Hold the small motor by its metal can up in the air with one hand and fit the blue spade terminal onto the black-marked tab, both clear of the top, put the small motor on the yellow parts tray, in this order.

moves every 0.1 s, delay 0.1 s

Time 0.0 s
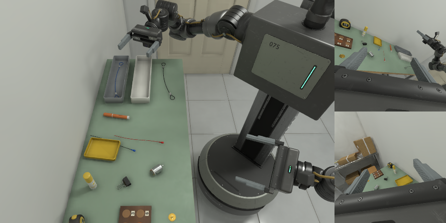C550 R472619422457507410410504543110e520656526 L554638326410515542534461586110e661669292

hold
R500498500 L500498500
R500494500e500494500 L500494500e500494500
R500487500e500487500 L500487500e500487500
R501481500e501481500 L500481500e500481500
R501476500e499477500 L501476500e499477499
R500472500e497473501 L501472500e498474498
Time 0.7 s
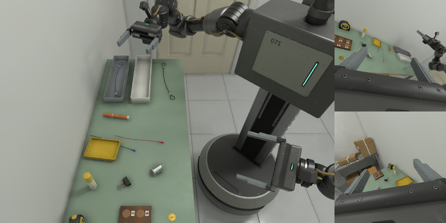C550 R472615423457507410410504543110e520651526 L554633326410515542534461586110e661665292

R500473500e497473501 L500473500e499474498
R500476500e499476500 L500476500e500476499
R500477500e500478500 L500477500e500477500
R500478500e500478500 L500478500e500478500
R501479500e501479500 L500479500e500479500
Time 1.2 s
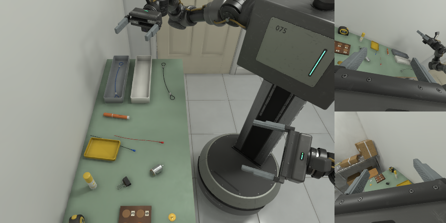C550 R472600423457507410410504543110e519636527 L554619326410515542533461586110e660650291

R501479500e500479500 L500479500e500479500
R500480500e501480500 L500480500e500480501
R500479500e501479500 L500478500e500479501
R500478500e500478500 L500477500e500477500
R500478500e500479500 L500478500e501478500
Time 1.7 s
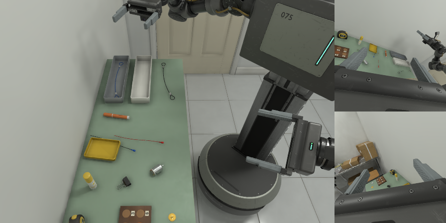C550 R472591422457507410410504543110e519628527 L554609326410515542533461586110e660641292

R500478500e500478500 L501478500e501478500
R500477500e500478500 L500478500e500478500
R500478500e500478500 L500479500e500479501
R500482500e503482499 L500482500e502481502
R500488500e504488499 L500488500e503486503
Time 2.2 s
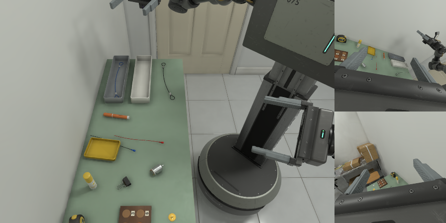C550 R472580422457507410410504543110e519617527 L554598326410515542533461586110e660630291

L500494500e502493502
hold
hold
hold
hold
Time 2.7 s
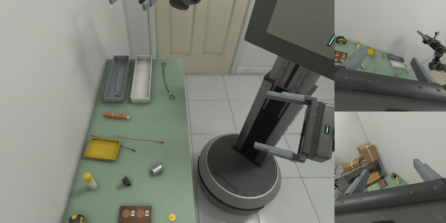C550 R472577423457507410410504543110e520614526 L554595326410515542533461586110e661627292

hold
hold
Re497507493
Re495512488
R500500499500500500460e493513486
R497509494503503497460e490501491
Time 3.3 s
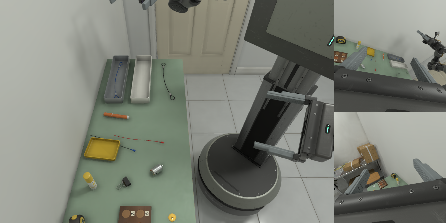C550 R472577423457507410410504543110e519616524 L554595326410515542533461586110e661627292

R493521486507506493460
R489533476512510489460
R487542470514513487460e462450497
R489535476512511490460e466452495
R493523486508507493473e477463496
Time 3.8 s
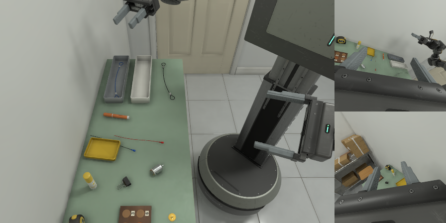C550 R467590413448528419418509556046e508606521 L554595326410515542533461586110e661627292

R496512493505504496500 L501500500
R498509495504503497500
R498509495503503497500
R498509492503503496500e488471497
R497510492503503496500e488470495
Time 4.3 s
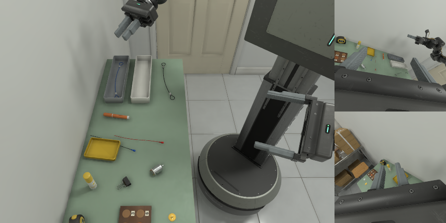C550 R465597409444538426423510563026e500590520 L555595326410515542533461586110e661627292

R496510494504503497500e488471495
R496511496503503497500e490484492
R497509496503503497500e489494487
R496515493505504495500e482515471
R494519488507506494500
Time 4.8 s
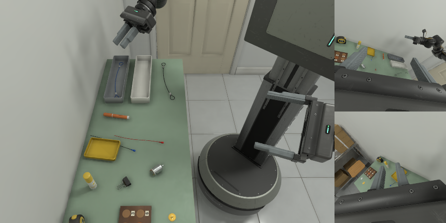C550 R464602406443545432427510568026e494580516 L555595326410515542533461586110e661627292

R494523484508507493500
R494524482508507493500e475510447
R495524483508508493500e477488456
R497524486507509494500e480473462
R498524487506510495500e482468463
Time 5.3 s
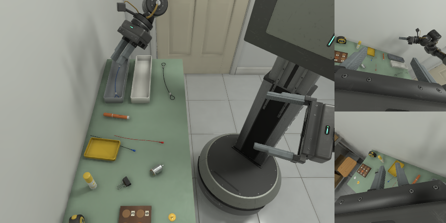C550 R461614398442560445437509577026e482587493 L554595326410515542533461586110e661627292

R498525487505510495500e485468463
R499527486505511495500e486468456
R501531486504512496500e489467447
R504533485503514497500e492465436 Le499500500
R505537485503517498500e498466422
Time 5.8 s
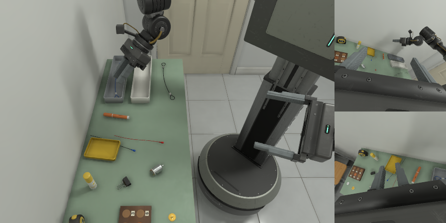C550 R460627391437567461453507588026e475571472 L554595326410515542533461586110e661627292

R506542481503520498500e506470403
R507550480504523498500e518483392
R508551478503525498500e528499395
R509553478503526499500e535515405
R511554478503526498500e535533424
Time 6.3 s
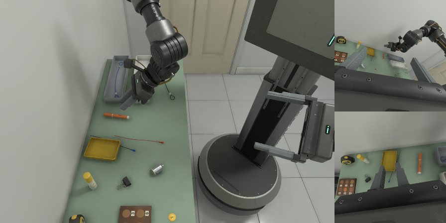C550 R463649380430570489489504599026e480560427 L554595326410515542533461586110e661627292

R512554478503525498500e535546440
R512554479502525498500e536552452
R512555481502522498500e539553459
R510556487501516498500
R507554493501509498500 L500500500
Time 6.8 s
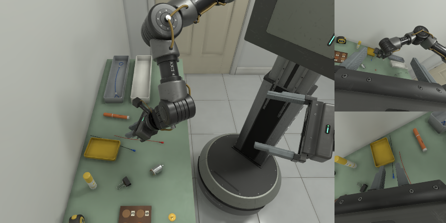C550 R467675369433571521530501595026e499581396 L554595326410515542533461586110e661627292

R504545499
R503535501
R502519502
hold
hold
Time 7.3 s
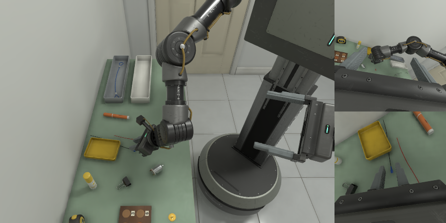C550 R469692368435572524535500594026e509598392 L554595326410515542533461586110e661627292

R500501500
hold
hold
hold
R501501501
R500504500
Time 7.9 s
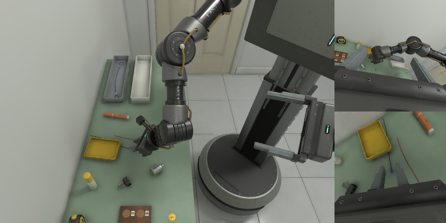C550 R469692368435572524535500594026e509598392 L554595326410515542533461586110e661627292

R500505500
R500506500
R500506500499500501500
R500506500
R500505500
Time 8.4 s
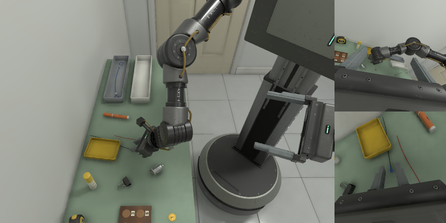C550 R469695368435572524535500594026e510600392 L554595326410515542533461586110e661627292

R500505500
R499505501
R499505501
R499505501
R499505500
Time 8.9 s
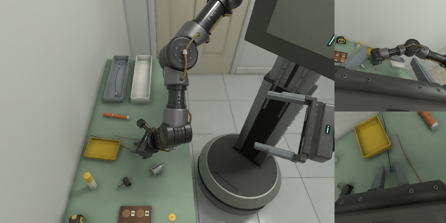C550 R468697368434572524535501594026e511602392 L554595326410515542533461586110e661627292

R499505500
R499505500e500507504
R499505501
R498505501
R499505501
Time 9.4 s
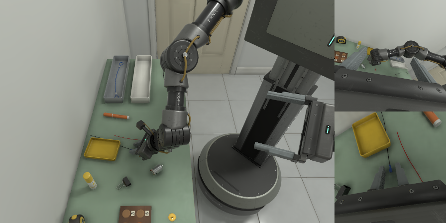C550 R468700369435572524535501594026e512605393 L554595326410515542533461586110e661627292

R499505500500499500500
R500500500500500500500
hold
R500500500
hold
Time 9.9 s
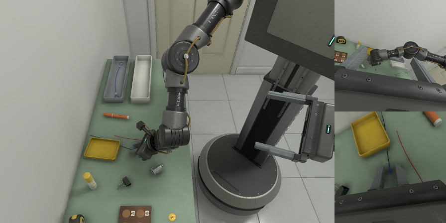C550 R468701369434572524535500594026e512606393 L555595326410515542533461586110e661627292

hold
hold
R500500500500499500474
hold
hold
hold
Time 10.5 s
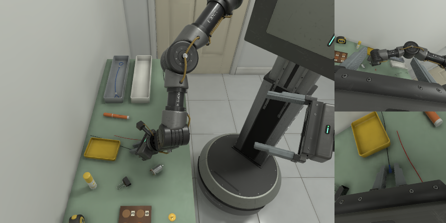C550 R468701369434572523534500594012e512606393 L554595326410515542533461586110e661627292

hold
hold
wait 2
R504496508
R509491516
R511485520
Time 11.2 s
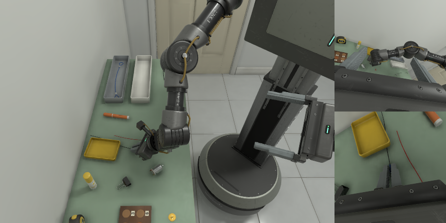C550 R468700369434572523534500594007e511605393 L554595326410515542533461586110e661627292

R513482518
R512481515
R510483512e491485502
R506489507e496489499
hold
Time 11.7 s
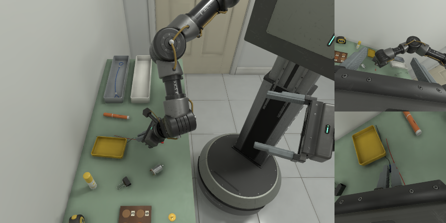C550 R474691378434572523534501594007e502597398 L554595326410515542534461586110e661627292

hold
hold
hold
R495492504e495489501
R490483508e490479502
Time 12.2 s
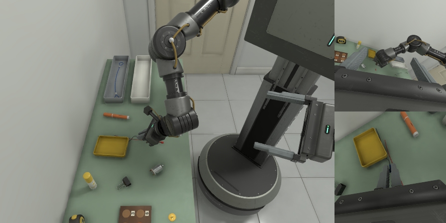C550 R474691378434572523534500594007e502596397 L554595326410515542533461586110e661627292

R487476509e487472504
R489475508e488473505
R491474506e491473503
R494477505e493476502
R497485503e496484501
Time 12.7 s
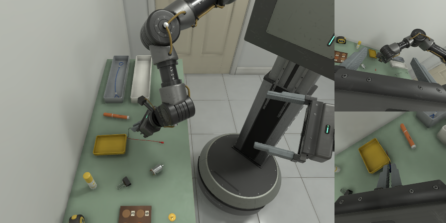C550 R469680382434572523534501594007e497585399 L554595326410515542533461586110e661627292

hold
hold
R500500500
hold
R499495497
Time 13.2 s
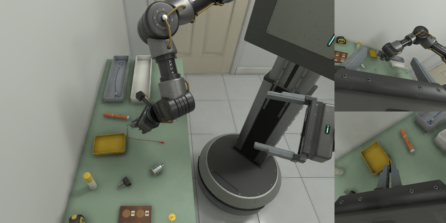C550 R468677383434572523534500594007e496581399 L554595326410515542533461586110e661627292

R496486493e502483495
R493477489e503475493
R493472487e502474495
R495470487e501475496
R498468489e505470494
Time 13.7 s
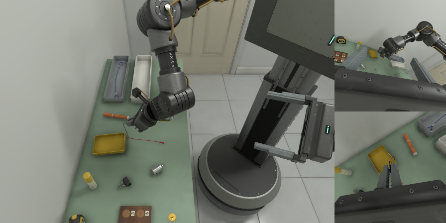C550 R466666378434572523534501594007e497571397 L554595326410515542534461586110e661627293

R500467492e506468494
R501466493e506467496
R502469494e508470495
R502473495e509473495
R501480496e506479498
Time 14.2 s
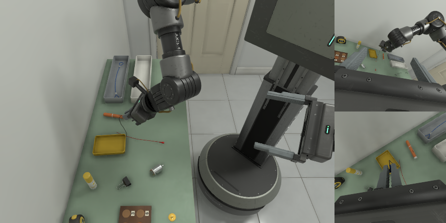C550 R466650374434571523534501594007e501555395 L554595326410515542534461586110e661627292

R500491498
hold
hold
hold
hold
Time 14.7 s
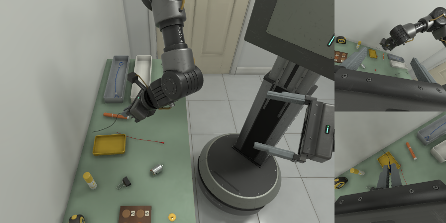C550 R466648374434572523534500594007e501553394 L554595326410515542533461586110e661627292

hold
hold
hold
hold
hold
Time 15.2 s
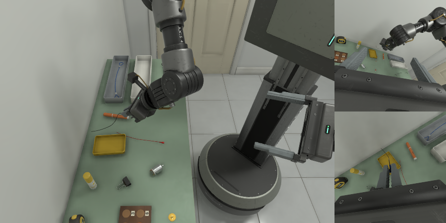C550 R466648374434572523534500594007e501553394 L554595326410515542533461586110e661627292

hold
hold
hold
hold
hold
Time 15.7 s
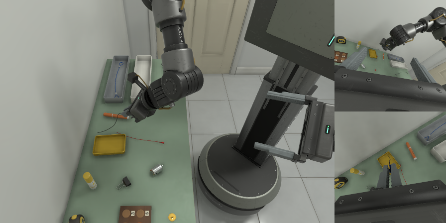C550 R466648374434572523534500594007e501553394 L554595326410515542533461586110e661627292

hold
hold
hold
hold
hold
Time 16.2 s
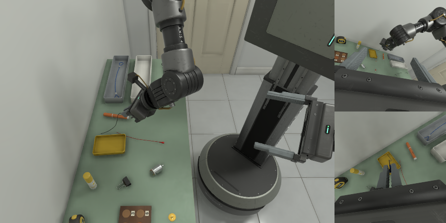C550 R466648374434572523534500594007e501553394 L554595326410515542533461586110e661627292

hold
hold
hold
hold
hold
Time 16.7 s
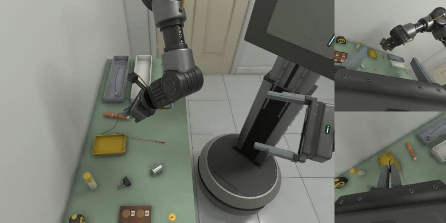C550 R466648374434572523534500594007e501553394 L554595326410515542533461586110e661627292

hold
hold
hold
hold
hold
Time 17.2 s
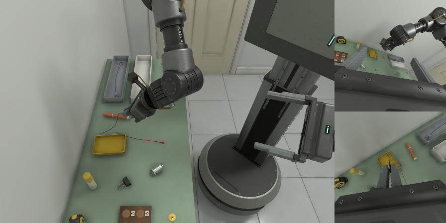C550 R466648374434572523534500594007e501553394 L554595326410515542533461586110e661627292

R503498498499494500500 L495503502499503500460
R507497495498488501500 L490508505498506501460
R510495493496481502500 L484512508496510501460
R512494492495477502500 L481515509495512501460
R513493491495475502500 L478516510494513501460
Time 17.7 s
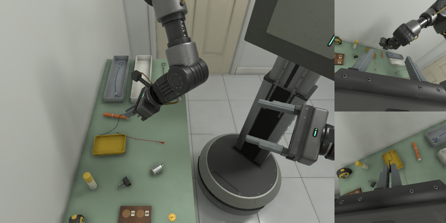C550 R469646371430571508515504599007e500550396 L550599328415516550542465584072e657627293

R514493491495475503500 L476518511494514501461
R515494491495474503500 L475519511494515501500
R515494490495474503500e481501524 L475520510494516501500
R515493490495473502500e471510538 L475520510494516502500
R515494491495474502500e465518549 L475520511494515502500
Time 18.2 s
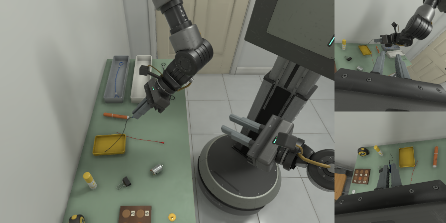C550 R477643366432567471471512595007e495546404 L538608333430520569564474573025e642624293

R515494492495475503500e464524557 L476519511494514501500
R515494493495477503500e465529567 L478516509494513501500
R514494494496479502500e468533577 L481515508494512501500
R514493494496480502500e475533581 L482515508495512501500e468471499
R514492494496479502500e483533577 L482515508495512501500e467466500
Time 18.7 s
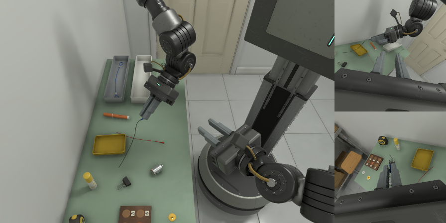C550 R484641363446562442436515576007e479557431 L527617337447525581580482557025e624614293

R515491493495477502500e490533572 L480517508494513501500e461460504
R517490492494475502500e496531563 L478519509494514501500e452453512
R518490492493473503500e500525551 L477520510494514501500e446449520
R519490492493472503500 L477520510494513501500e445452532
R520491493493472503500 L482517512495510501500e458469532
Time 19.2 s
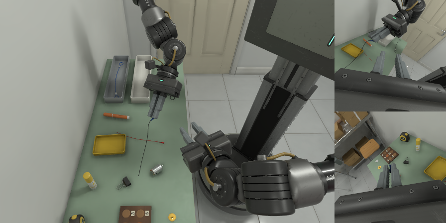C550 R492637359472555421411517543007e474571462 L516626342467532589592488538025e603593297

R520491494494472503500 L488512516
R521492494495472503500 L493510517498502500500
R522492494495473503500 L496507514499500500500
R521492494495474503500 L498504509
R519493496495475502500
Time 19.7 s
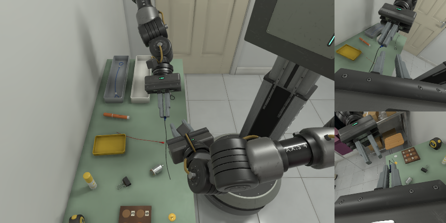C550 R502633357509546412401513497007e475573471 L511631349473535590594491532025e590586307

R516494497496478502500
R512496499497483501500
R508498499499490501500
Re499495497 L501500499
hold
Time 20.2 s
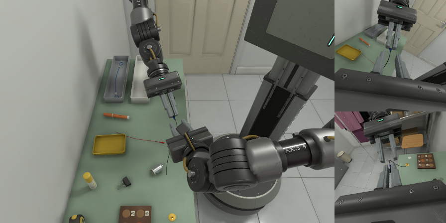C550 R508631356533543416406510468007e475572470 L511631350473535590594490532025e591587307

hold
hold
hold
hold
hold
